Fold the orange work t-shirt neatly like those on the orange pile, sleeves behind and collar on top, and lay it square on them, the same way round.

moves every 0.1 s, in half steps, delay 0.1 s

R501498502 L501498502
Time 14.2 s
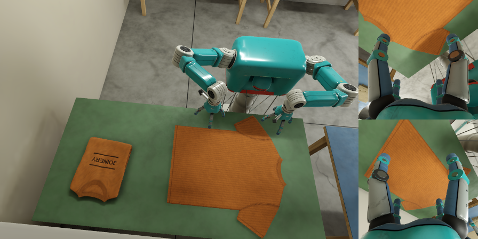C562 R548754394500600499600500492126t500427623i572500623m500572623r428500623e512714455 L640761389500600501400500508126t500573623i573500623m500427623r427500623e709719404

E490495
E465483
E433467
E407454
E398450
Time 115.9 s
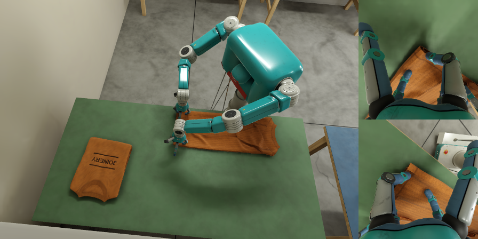C562 R515832441500600500596500473043t500471623i596500608m500528623r409500613e525769512 L511832386500600500404500527044t500528623i594500611m500471623r407500612e575745380

hold
hold
hold
R502500501 L502498501
L502500501
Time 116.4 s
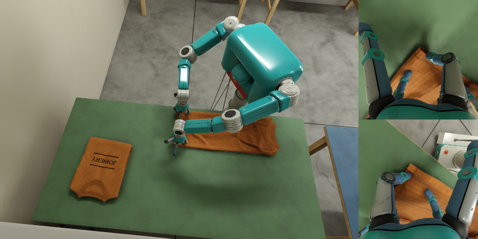C562 R515832441500600500596500473043t500471623i596500608m500528623r409500613e525769512 L511833387500600500404500527044t500528623i594500611m500471623r407500612e575746381

R502502501 L502502501
R502502501 L502502501
R502502501 L502502501
Rm500501500
Rt500499500
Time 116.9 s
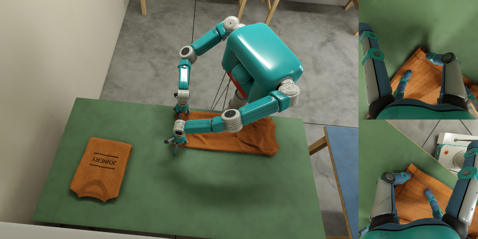C562 R515833441500600500596500473043t500472623i596500608m500528623r409500613e525769512 L511833386500600500404500527044t500528623i594500611m500471623r407500612e575747381

hold
Rt500504500m500496500r495500495 Lt500496500i502500498m500504500
R502502501 L502500501
Rm500496500 L502502501t500496500m500504500
R504502500t500504500m500495500 L504502502t500496500m500505500
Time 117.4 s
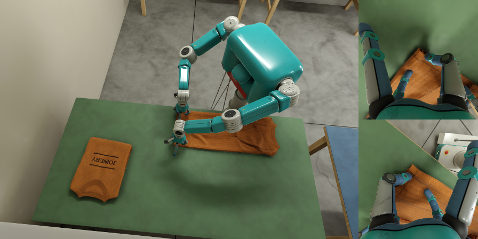C562 R515833441500600500596500473037t500475623i596500608m500526623r408500612e525769512 L511834386500600500404500527038t500525623i593500611m500474623r407500612e575747381

Rt500504500 L504502500t500496500i503500497
R507502499t500504500m500495500 L507500499t500496500m500504500
R507502499t500504500m500495500 L507500499t500496500m500504500
R509502500t500504500m500495500 L507502499t500496500m500504500
R509502500t500504500m500495500 L507500499t500496500m500504500
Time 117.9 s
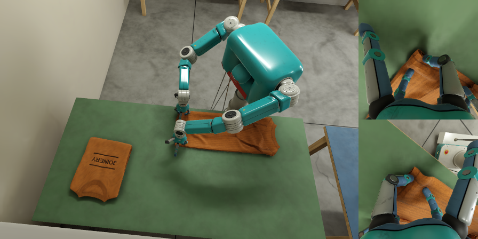C562 R516833440500600500596500473026t500480623i596500608m500521623r408500612e526770511 L512834386500600500404500527027t500519623i593500611m500479623r407500612e576746379

R507502499t500504500m500495500 L507500499t500496500m500504500
R507502499t500504500m500495500 L507502499t500496500m500504500
R509502500t500504500m500495500 L508500497t500496500
R509504500t500504500m500495500 L508500497t500496500m500504500
R509504500t500504500m500495500 L507502499t500495500m500504501
